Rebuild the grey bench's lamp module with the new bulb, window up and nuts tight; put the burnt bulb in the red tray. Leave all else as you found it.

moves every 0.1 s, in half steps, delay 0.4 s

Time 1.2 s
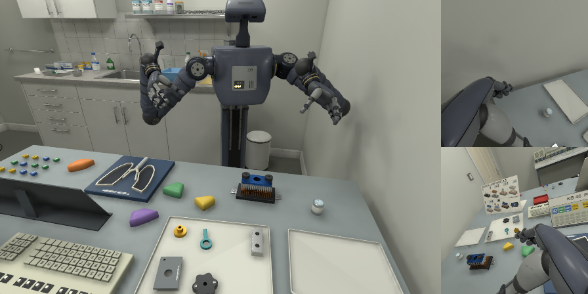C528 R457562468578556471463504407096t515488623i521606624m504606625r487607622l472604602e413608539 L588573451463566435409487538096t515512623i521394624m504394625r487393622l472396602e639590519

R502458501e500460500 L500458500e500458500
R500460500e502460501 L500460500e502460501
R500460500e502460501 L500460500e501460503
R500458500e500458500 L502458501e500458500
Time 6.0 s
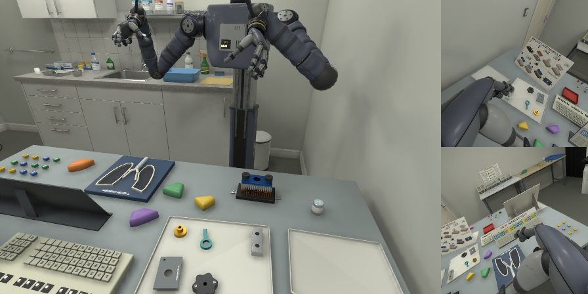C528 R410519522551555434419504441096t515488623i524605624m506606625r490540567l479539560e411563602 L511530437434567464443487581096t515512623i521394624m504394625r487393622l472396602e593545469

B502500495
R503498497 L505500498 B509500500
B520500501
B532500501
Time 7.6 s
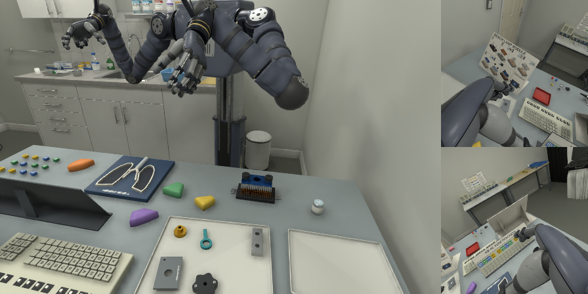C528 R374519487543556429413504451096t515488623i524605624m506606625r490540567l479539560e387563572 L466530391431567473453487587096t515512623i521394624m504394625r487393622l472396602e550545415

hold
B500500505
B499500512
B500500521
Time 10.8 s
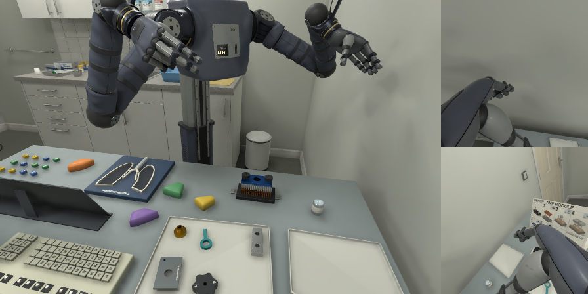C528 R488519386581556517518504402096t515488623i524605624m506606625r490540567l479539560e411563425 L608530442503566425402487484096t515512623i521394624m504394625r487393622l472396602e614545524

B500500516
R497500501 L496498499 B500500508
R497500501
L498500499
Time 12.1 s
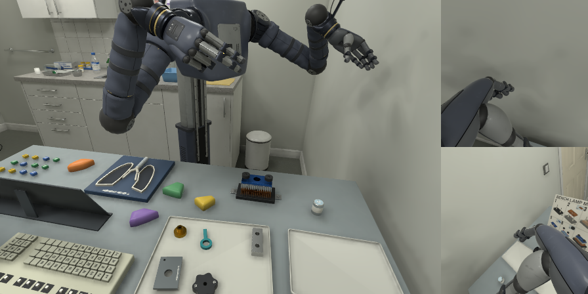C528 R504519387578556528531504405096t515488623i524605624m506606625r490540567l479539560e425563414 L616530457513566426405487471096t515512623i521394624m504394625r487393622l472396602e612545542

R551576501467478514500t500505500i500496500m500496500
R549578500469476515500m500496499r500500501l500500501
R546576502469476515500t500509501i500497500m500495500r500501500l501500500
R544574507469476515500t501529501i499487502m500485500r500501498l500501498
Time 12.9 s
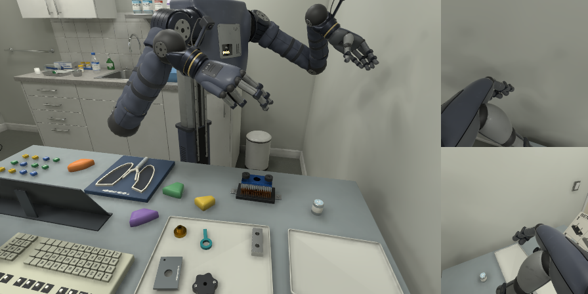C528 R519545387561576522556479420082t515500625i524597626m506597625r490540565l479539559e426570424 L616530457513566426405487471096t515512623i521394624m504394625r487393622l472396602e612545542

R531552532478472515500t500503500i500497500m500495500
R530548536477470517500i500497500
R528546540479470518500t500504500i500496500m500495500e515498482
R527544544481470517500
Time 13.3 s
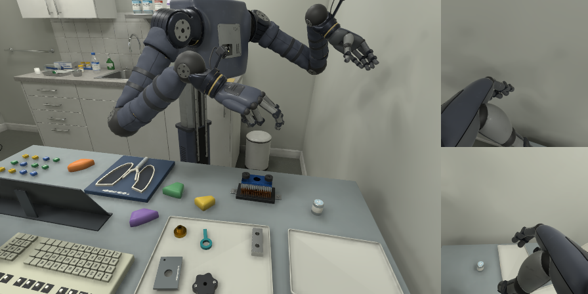C528 R528559392547586517574472438073t515504625i524593626m506590625r490540566l479539560e426570424 L616530457513566426405487471096t515512623i521394624m504394625r487393622l472396602e612545542

R527542548483468517500t500503500i500493500m500495500
R526542547484468520500t500503500i500496500
R524542547484468520500t500503500i500496500m500495500
R521542542487468519500t500503500i500496500m500496500
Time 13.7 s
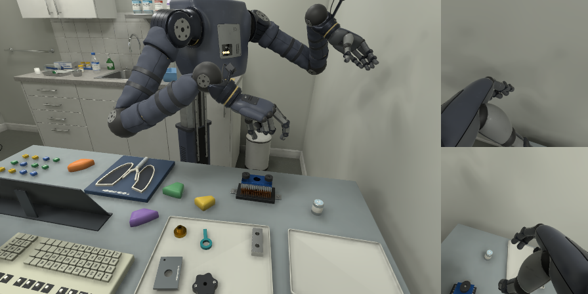C528 R534570400532594511589474461065t515507625i524588626m506585625r490540566l479539560e428569421 L616530457513566426405487471096t515512623i521394624m504394625r487393622l472396602e612545542

R519544535489466519500t500504500i500495500m500495500
R515556524488466521500t500504500i500495500m500496500
R509562516491470520500t500504500i500495500
R506542508496482511500t500504500
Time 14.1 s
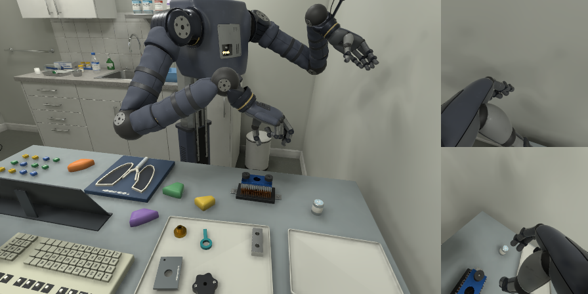C528 R538580410516599506598485487056t515510625i524583626m506580625r490540566l479539560e434569416 L616530457513566426405487471096t515512623i521394624m504394625r487393622l472396602e612545542

R501514503t500501500i500499500m500499500
R499500502500498500500t500510499i500495499m500495499r500500498l500500498
Rt500502500i500499500m501500500r500499500l501500500
R500502500500506500500r500500501
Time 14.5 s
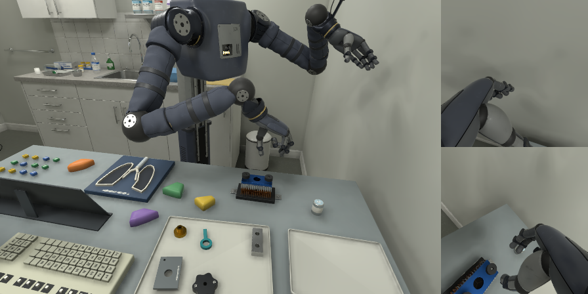C528 R541592414500600500599500510046t515515625i524577626m506576625r490540566l479539560e441569412 L616530457513566426405487471096t515512623i521394624m504394625r487393622l472396602e612545542

R499510497500538500500m500502500r500500501l500500501e498524535
R498518499500572500500t500499500
R497522503500588500500
R497522503500592500500
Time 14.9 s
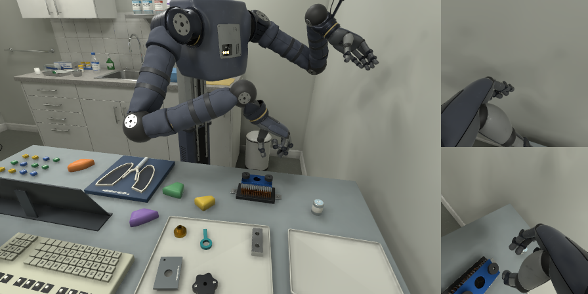C528 R541592414500600500599500512038t515521624i524574625m506574625r490540565l479539559e442569411 L616530457513566426405487471096t515512623i521394624m504394625r487393622l472396602e612545542

R497522501498594499500
R500524500498594499500
R500524500499592502500
R500522500499592502500
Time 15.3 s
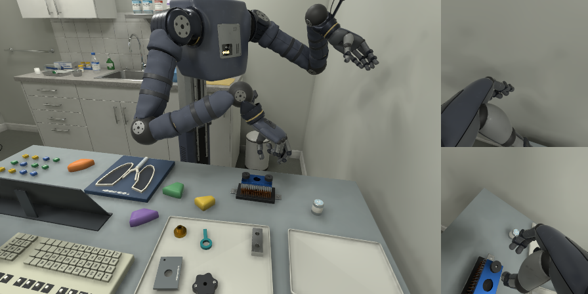C528 R540597414500600501592501461041t515519625i524575626m506575625r490540566l478539560e443576422 L616530457513566426405487471096t515512623i521394624m504394625r487393622l472396602e611545542

R498522499497592501500
R499524502497592501500e578510566
R499524502499592502500e581502552
R500522500499586502500e572496524
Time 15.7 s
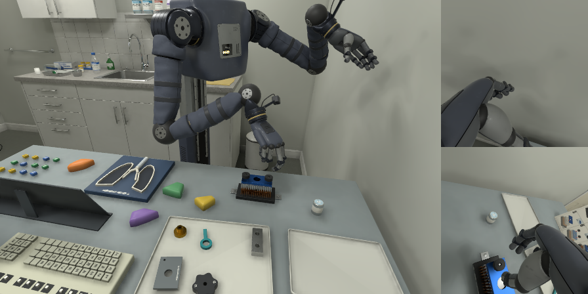C528 R540602414500600501546501411041t515519625i524575626m506575625r490540566l478539560e453586442 L616530457513567426405487471096t515512623i521394624m504394625r487393622l472396602e611545542

R502512501499554502500e544494501
hold
R498500499500502500500
hold
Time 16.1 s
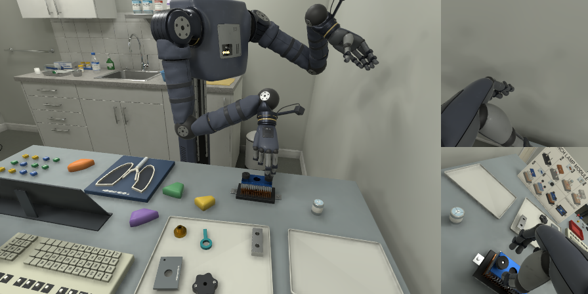C528 R540606414500600501488501401041t515519625i524575626m506575625r490540566l478539560e470588457 L616530458513566426405487471096t515512623i521394624m504394625r487393622l472396602e612545542

R500500500500500500500
R502500501
R502508501t500503500i500498500e496500492
R501522498t500509498i500495499m500496499r500500498l501500499e491502488
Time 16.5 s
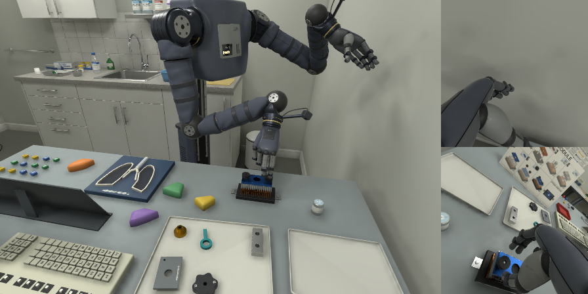C528 R540608414500600500465500406041t515519625i524575626m506575625r490540566l478539560e475587457 L616530457513566426405487471096t515512623i521394624m504394625r487393622l472396602e612545542

R501528496t500501500i500499500m501500500r499500500l501500500e491502495
R501524498t500506499i500497499m500497500r500500499l500500499e494500500
R500516500t500499501i500499500m500498501r500500501l500500501
Rt500504500i500497500m500498500l500500499
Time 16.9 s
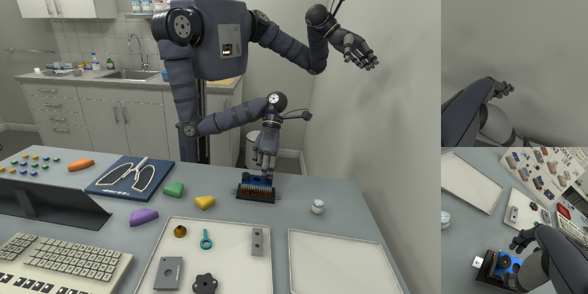C528 R540609414500600500465500406039t515520625i524574626m506575625r490540566l478539560e475587456 L616530458513566426405487471096t515512623i521394624m504394625r487393622l472396602e611545542

Rt501511498i499494500m500495499r500501498l500500498
Rt500501500i500500501m500499500r500501500l501500500
R498500499t500506499i500498500m500496500r500500499l501500500
Rt501512497i500496499m500494499r500500497l500501498
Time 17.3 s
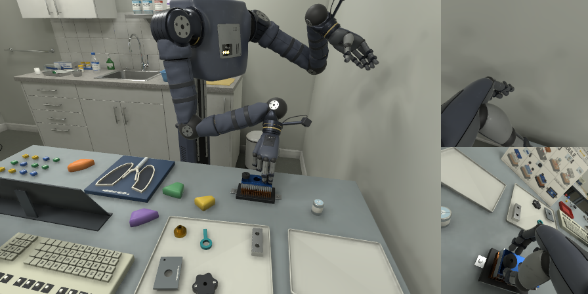C528 R540613414500600500465500406031t515525624i524571625m506572625r490540565l479539559e473588455 L616530457513566426405487471096t515512623i521394624m504394625r487393622l472396602e612545542

Rt501517495i499492497m500492497r500500497l500500497
Rr500500497l501500497
Rt501517495i499493498m499493498r500500497l501501498
Rl501501498
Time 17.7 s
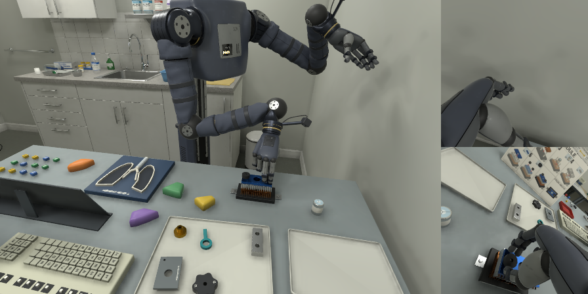C528 R540614414500600500465500406025t516528624i523568625m506568625r490541565l479539559e473588455 L616530458513566426405487471096t515512623i521394624m504394625r487393622l472396602e611545542

Rr500500497l500500498
Rm500494498r500501497l500500498
Rl500500498
Rr500501498l500501498
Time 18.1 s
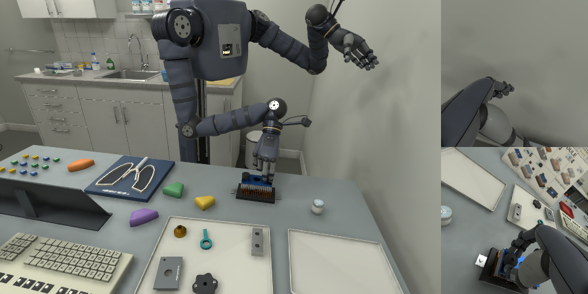C528 R540614414500600500465500406019t516531623i523565624m506565624r490541561l479540555e473588456 L616530458513566426405487471096t515512623i521394624m504394625r487393622l472396602e611545542

R499500497500494500500
R499500497500454500500i500494499r499501499l500501499
R497500497500412500500
R497500497500392500500e391490425
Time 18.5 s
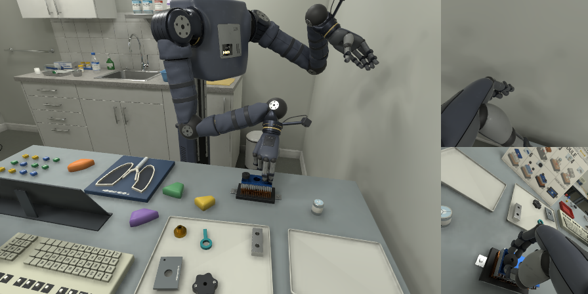C528 R540614414500600500465500406019t516531624i523564624m506564624r490541558l479540553e473588456 L616530458513566426405487471096t515512623i521394624m504394625r487393622l472396602e611545542

R499500497501388498500
R499500496501388498500e398460398
R501500498501388498500
R501500498501388498500
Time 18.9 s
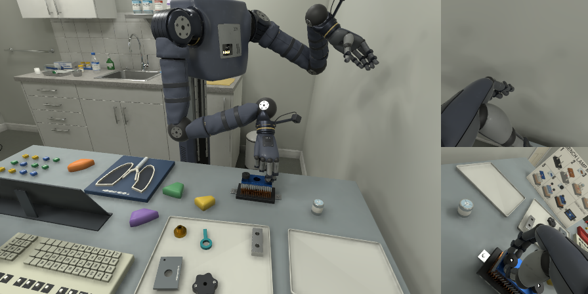C528 R540614414499600500497500400018t516531624i523564625m506564624r490542557l478541551e464588451 L616530458513566426405487472096t515512623i521394624m504394625r487393622l472396602e611545542

R501500498501388498500t499517494r500501499
R500500500501388498500
R501500498503392499500
R503500499503400499500
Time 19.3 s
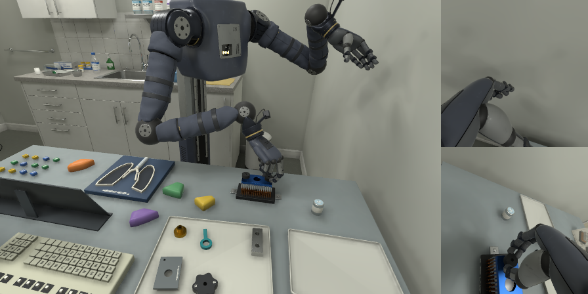C528 R540614414499600500579501438018t517531624i524564625m506564624r490542557l478542551e443580430 L616530458513566426405487472096t515512623i521394624m504394625r487393622l472396602e612545542

R503500499503404499500
R503500499503404499500
R502500501502398501500
R502500501500392500500
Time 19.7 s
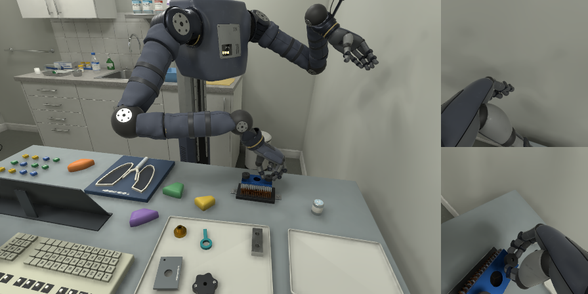C528 R540614414499600499599501514018t516531623i524564625m506565624r490543556l478542551e437563407 L616530457513566426405487471096t515512623i521394624m504394625r487393622l472396602e612545542

R502500501503390499500
R501498503502398501500t500509498i499497499m500496499
R501498503502418501500t500501500i500499500m500499500
R501500503502446501500t500499500i500501500m500501500
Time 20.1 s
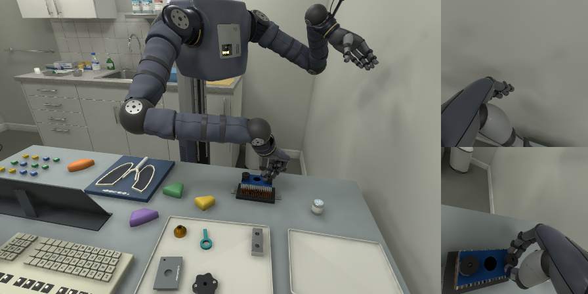C528 R540614414499600499571501570018t516531623i524564625m506565624r490543556l478542551e447555397 L616530457513566426405487471096t515512623i521394624m504394625r487393622l472396602e612545542

R499500502500474500500t500498500i500503500m500503500
Rm500503500
hold
Rm500500499
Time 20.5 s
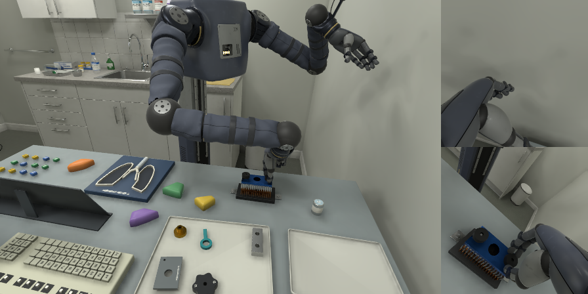C528 R540613413500600500508500600019t516530624i524564625m506565624r490543556l478542551e465555395 L616530457513567426405487471096t515512623i521394624m504394625r487393622l472396602e612545542

R502500501500520500500t499500499m500499500
R501498503500560500500
R497498501500592500500e415500501
R496498499500604500500
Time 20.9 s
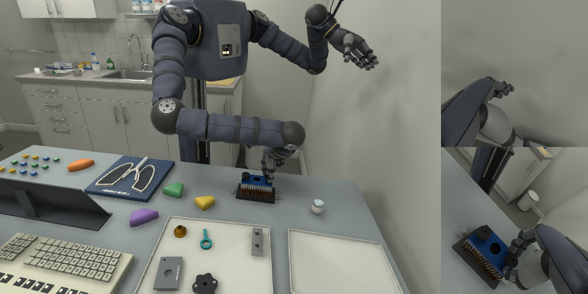C528 R540613414500600500496500600025t516528624i524567625m506568624r490543556l478542551e468555395 L616530457513566426405487471096t515512623i521394624m504394625r487393622l472396602e612545542

R498498499500604500500
R499498502501600498500t500499500m500501500r500500501l500500501
R502500501501596498500t500498501i500501500r500499504l500500502e433512527
R502500501500594500500r500498504l500499503
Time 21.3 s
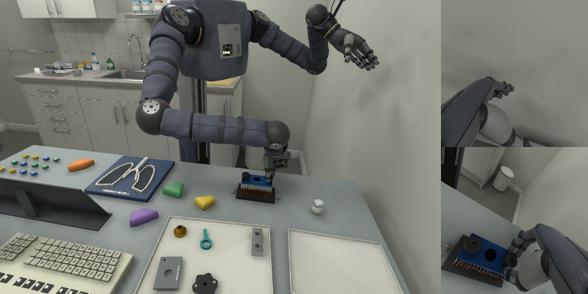C528 R540613414500600500535500594025t515527623i524567625m506567624r490543556l478542551e458555395 L616530457513566426405487471096t515512623i521394624m504394625r487393622l472396602e612545542

R499500502498594499500t500498501m500501500r500499504l500500503e462540548
R500498500498596499500m500501501r500499505l501498504
R500500500498602499500r500499505l500499503
R503498499498606499500i500501500
